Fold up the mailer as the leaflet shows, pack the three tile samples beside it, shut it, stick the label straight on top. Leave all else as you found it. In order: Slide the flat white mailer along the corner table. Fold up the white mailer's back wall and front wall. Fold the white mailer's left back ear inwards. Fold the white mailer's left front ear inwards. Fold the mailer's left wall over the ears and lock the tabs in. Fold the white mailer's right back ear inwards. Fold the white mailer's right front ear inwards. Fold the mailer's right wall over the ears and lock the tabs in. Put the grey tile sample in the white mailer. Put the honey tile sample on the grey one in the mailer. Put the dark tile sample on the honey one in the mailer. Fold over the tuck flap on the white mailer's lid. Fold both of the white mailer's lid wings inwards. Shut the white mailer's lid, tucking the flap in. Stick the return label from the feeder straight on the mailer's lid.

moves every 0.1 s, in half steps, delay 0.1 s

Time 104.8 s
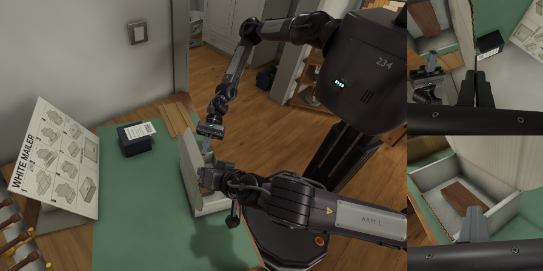C545 R511674395473541413405503531000e559595505 L507637349451558565414457473003e616606293

L516504503495504539500
L514506503493504538500
L512506502493504538500e544520494
L512506502495506539500
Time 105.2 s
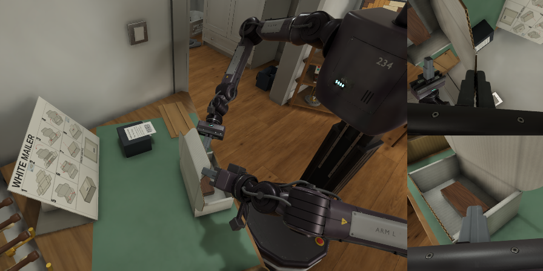C545 R511674395473541413405503531000e559595504 L510639350437544564430432478003e627613291

L510508501493508538500
L508508503494508536500
L506508502494508536500
L506510502492508535500
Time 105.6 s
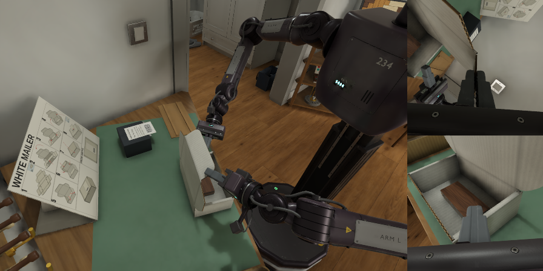C545 R511674395473541413405503531000e559595504 L512640350431531565448416484003e635616291

L506510502492508535500
L506512500492508535500
L504512499490510535500
L503512499490510535500
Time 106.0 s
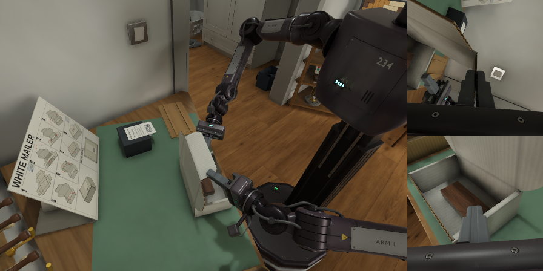C545 R511674395473541413405503531000e559595504 L513642351428513568475404492003e638619293

L501512498490508535500
L503514499488508534500
L503514499489510532500
L501514498487510532500
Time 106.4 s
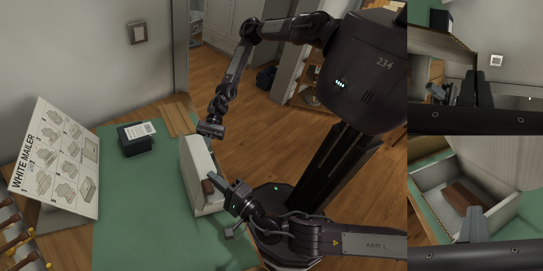C545 R511674395473541413405503531000e559595504 L513644351431499572501400500002e636621295

L499514497487508532500
L499514497485510531500
L499514497485510531500
L499514497485508531500
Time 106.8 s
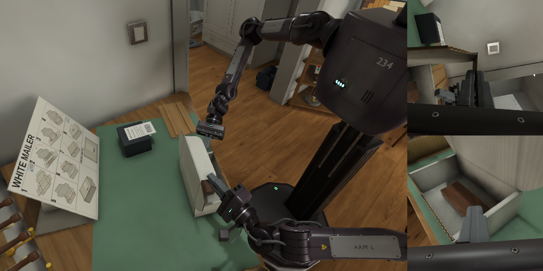C545 R511674395473541413405503531000e559595504 L513646351436490576524403507002e631620296

L499516497483508530500
L496514499483508530500
L494514498483508530500
L494514498481508530500
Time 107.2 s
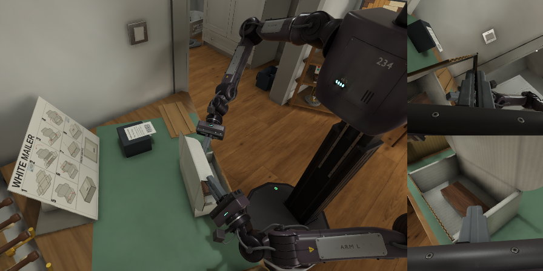C545 R511674395473541413405503531000e559595504 L513648350445482582551415516002e624619299

L493514496480508529500
L493514496481508530500
L495512496483506526500
L497510497489504515500
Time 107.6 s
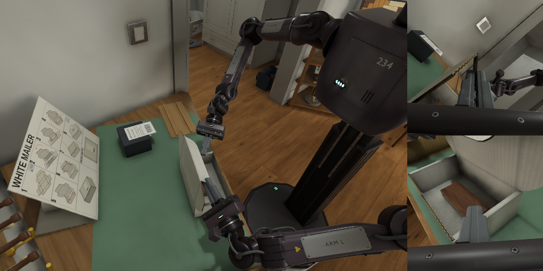C545 R511674395473541413405503531000e559595504 L511650350454480587571433522002e615616302

L499508497495502502520
L501506498497500497500
hold
hold
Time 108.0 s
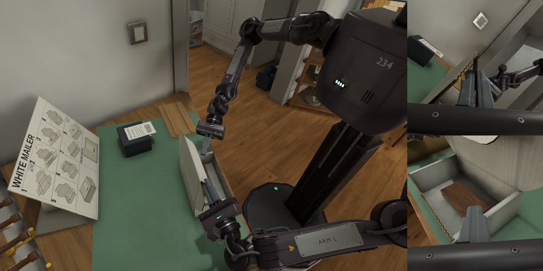C545 R511674395473541413405503531000e559595504 L511650350457480588577440524002e612615304

hold
hold
L503500499501500496507
L510500489505498485500
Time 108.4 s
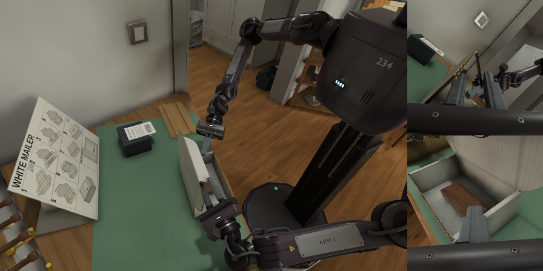C545 R511674395473541413405503531000e559595504 L511651350457482588576440525023e612615304

L516498478512496472507
L520498471515496467500
R504506506 L522496474515494469507
R506474521 L524492472510488472500
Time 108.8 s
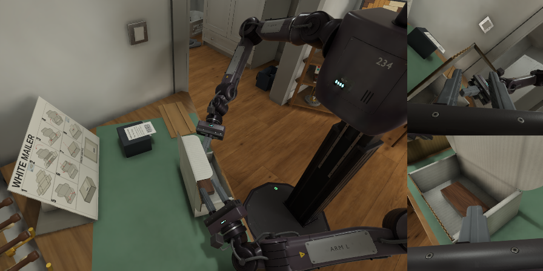C545 R511674395473541413405503531000e559595504 L513651346452483586564426521037e619616299

R502438537503500499514 L529486472503484478500
R480426533 L531480477492480493500
R459444520502500501526 L529478484481478506503
R445456513 L526482486475478511500
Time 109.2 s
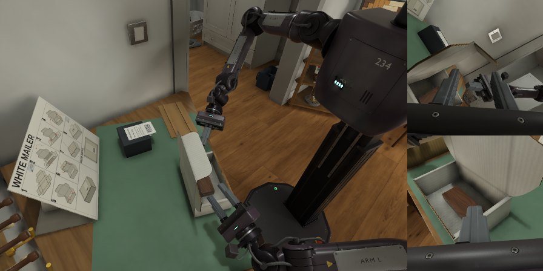C545 R509664401473542414405503531000e561585509 L519648340440489579549417527044e634616291

R440462514500500500526 L522484486475478512500
R440462514 L519484487473480512500
R442460514500500500512 L519486487473482512500
R443460512 L517492487471484511500
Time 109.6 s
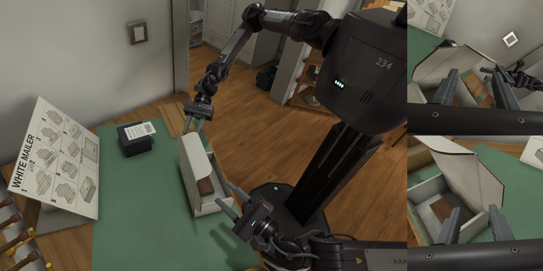C545 R498657403473543414405503531038e560582509 L523645338429497570550427547047e646612286

R447464512 L513498486470486509503
R468478508 L506504483468492508500
L499512483466496505500
R501498498 L493518485465500503500
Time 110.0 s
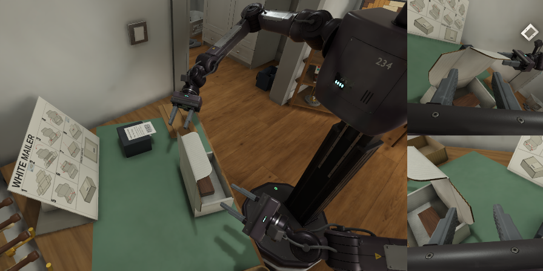C545 R485649406473543414405503531050e559582508 L525644335421507561548444568047e652607282

L488522485464504500500
L482522483465506499500
L479520482465508499500
L473512480466508501500
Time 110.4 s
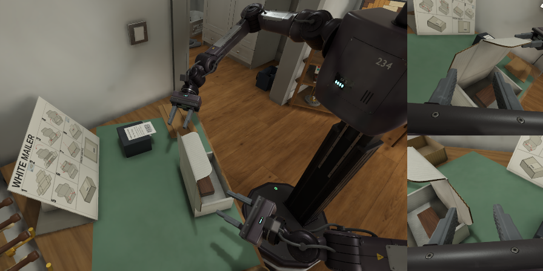C545 R485648406473543414405503531050e559582508 L522649331422524558550468580050e648604281

L471502480466510501500
L465490478466512501500
L461482478470510500500
L475488487481506500500
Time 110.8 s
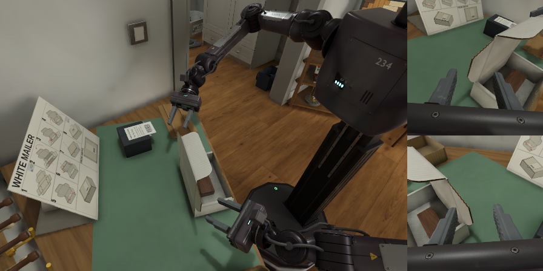C545 R485649406473543414405503531050e559582508 L516650327426537556555487582050e640599280

L493494496
hold
hold
hold
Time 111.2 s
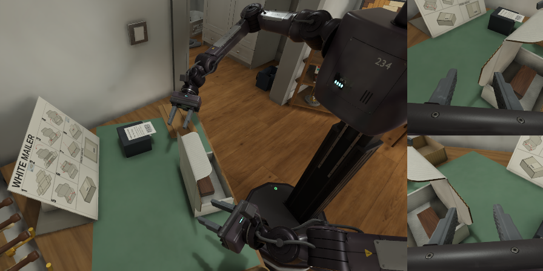C545 R485649406473543414405503531050e559582508 L511648324428543554559497581050e636597280

hold
L503500499
hold
R504498501
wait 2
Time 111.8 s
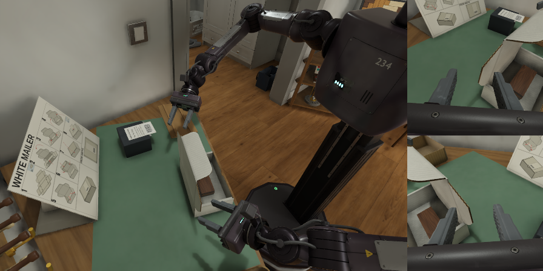C545 R485649406473543414405503531050e559582508 L511649324428543554558496581050e636597280

hold
R513508487498500506497 L497510520499502504497
R522518472497502509497 L493522540498502506500
R525526458497502508500 L491528550497502508500
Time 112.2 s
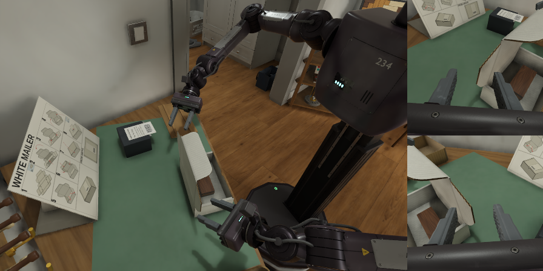C545 R486650405472542413405501531050e559582508 L511650327428542555559498580050e635598280

R520526454 L492524544497500508497
R513516468500500500497 L497514528
hold
hold
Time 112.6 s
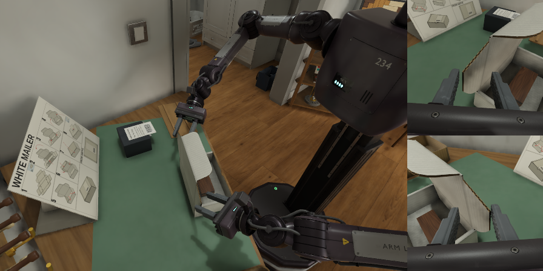C545 R489655397470540413405500532044e557588505 L509655335426540554559501580044e632602283

R504498501499500502497 L504498499500500500497
hold
R503500499500500500497 L503498499500500500497
hold
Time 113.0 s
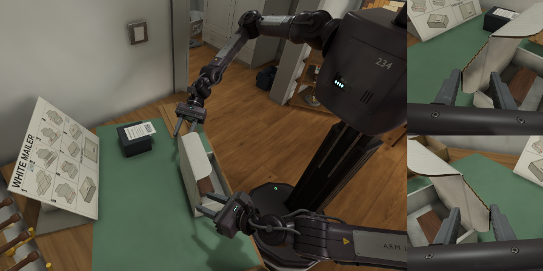C545 R489655397470540413405499532038e557588505 L509655335426540554559501580038e632602283

R503498499500500500497 L503498499500500500497
hold
R504498499502500501497 L502498501500500500497
hold
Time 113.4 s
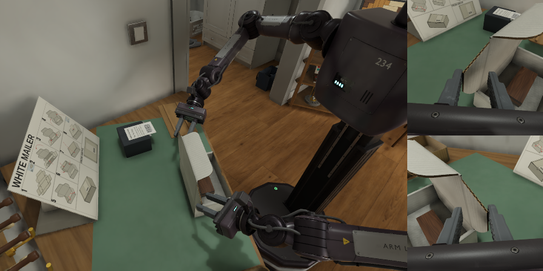C545 R489655397470540413405499532032e557588505 L509655335426540554559501580032e632602283

R503496499500500500497 L502498501500500500497
hold
R503498499500498500497 L504498499501500503497
hold
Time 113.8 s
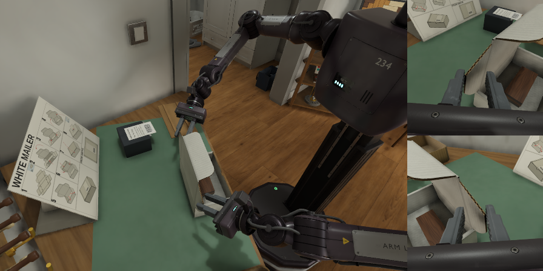C545 R489654397470540413405499532026e557588505 L509654335426540554559501580026e632602283

R504498499500500500497 L503500499500500500497
L502498501
R503498499500500500497 L502498501500500500497
hold
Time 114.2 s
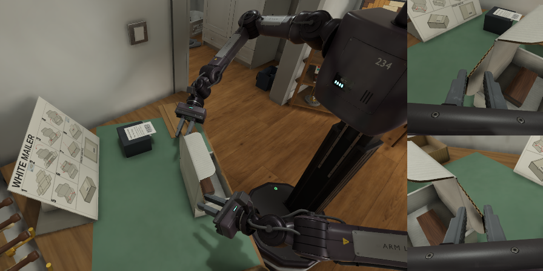C545 R489655397471540413405499532021e557588505 L509655335426540554559501580020e632602283

R503498499500500500497 L504498499500500500497
hold
R504498499499500502497 L502498501500502500497
hold
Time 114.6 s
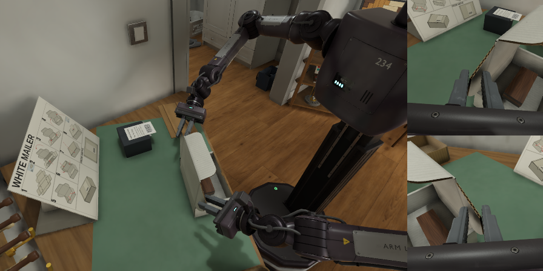C545 R489655397471540413405499532016e557588505 L509655335426540554559501580015e632602283

R503498499500500500497 L502498501500500500497
hold
R503498499500500500497 L504498501502500501497
hold
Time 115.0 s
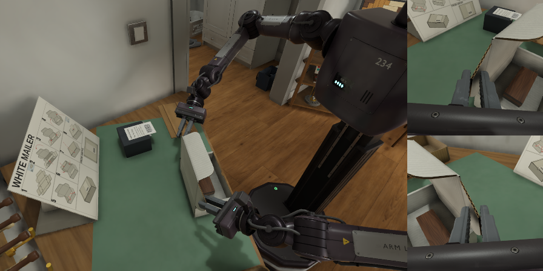C545 R489654397471540413405499532012e557588505 L509654335426540554560501580011e632602283

R503498499500500500497 L502498501500500500497
hold
R502500501500502500497 L501500498
L501500498500498500497
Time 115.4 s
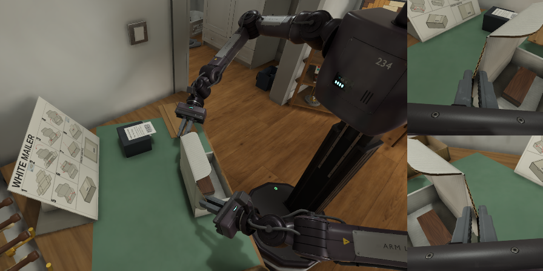C545 R490654397471540413405499531007e557588505 L509654335427540555560501580008e632602283

hold
R499500504502502501497 L503500492
R501500503
R506496502 L508496496
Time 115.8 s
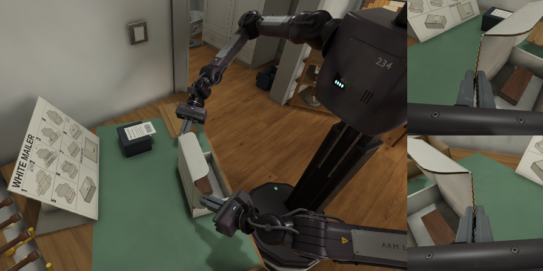C545 R490654396471540413405500531003e557588505 L509654336427540555561501580004e632602283

R512492496502504501500 L511492499
R511492491502514501500 L509492499500486500500
R505494487502524501506 L501494498498474499497
R498498480502528501500 L492496493498470499500
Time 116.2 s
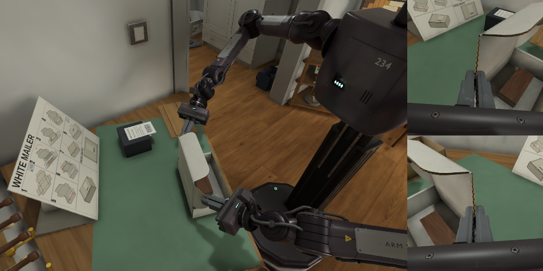C545 R491654395467540414407500536002e558588506 L510654336425540552557500582003e634602283

R491498476502528501500 L484498490498470499500
R488498475504528499500 L480498489498472499506
R486498474504528499500 L482498490500472500500
R486498474503528499500 L482498490498472499500
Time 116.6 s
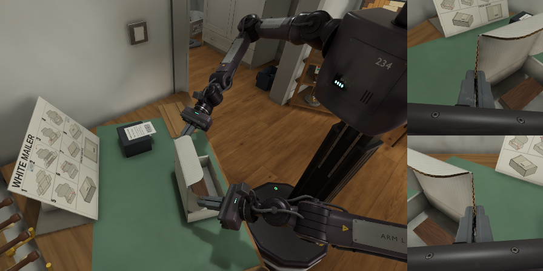C545 R489654390448542426418500558003e557591504 L506654334415542532535500594002e634605284

R488496475503528499500e482532471 L482498490498472499500
R488496475502528501500 L482498490498472499500
R486498474502528501500 L482498492499472497500
R486498474501528498500 L480498491501472498500
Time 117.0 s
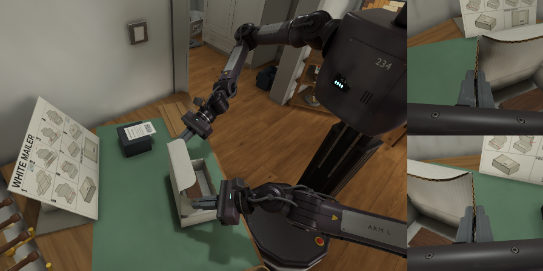C545 R485654385433543440433500574003e554598499 L502654332411543512513500599003e632609287

R488498475500528500500 L482498492501472498500
R494500479501528503500 L489500494498474499500
R501502484501526503500 L496502499497474501500
R509504486501526504500 L503504503497474503500
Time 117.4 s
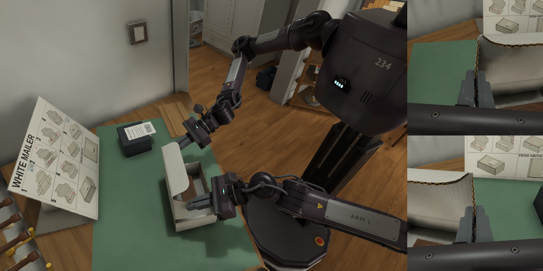C545 R483654380422544456451499587003e552608489 L498654330411544493492500600003e627613291

R515508488498526506500 L507508504498474506500
R520514492496522505500 L513516506498476506500
R523522495497518503500 L519522506501480504500
R524528498497514503500 L521528507502484505500
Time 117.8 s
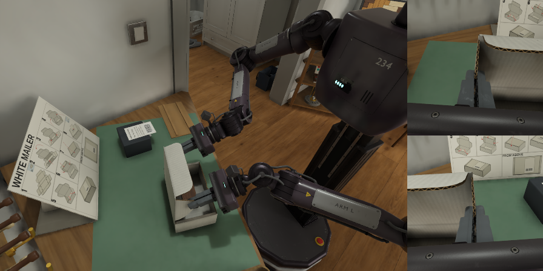C545 R485655379413539471469500595003e550615479 L500655332411539476474500596003e622616296

R524534498495510503506 L521532505503486505500
R522536499494504504500 L520536505500492506500
R520536503496500505500 L518536502500498506500
R520534505496498507500 L518536504500500506500
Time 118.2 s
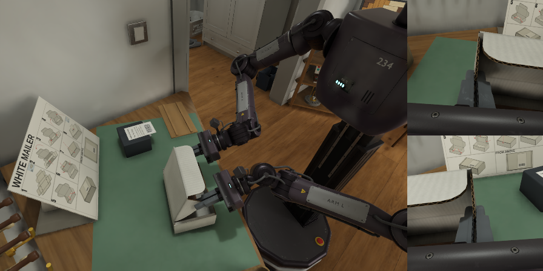C545 R490660379409534476475502597003e550620471 L504660334411533469467498594003e620618300

R518534504496498507500 L516534503499500508500
R516534503496498507500 L514534503499500508500
R513532505496498507500 L512532502498500506500
R511532504496496507500 L510532501498500506500
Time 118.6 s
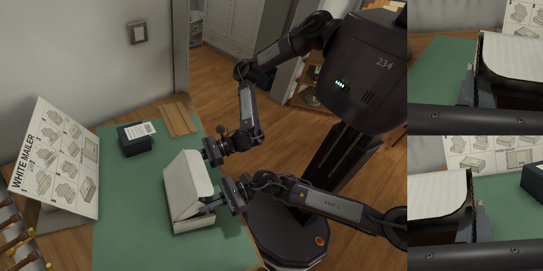C545 R494667380407527475475503597003e553624468 L508667335409527469467496594003e620621303

R509530503496496505500 L508530501497502508500
R506520502 L506520500
R502510501498498499500
hold
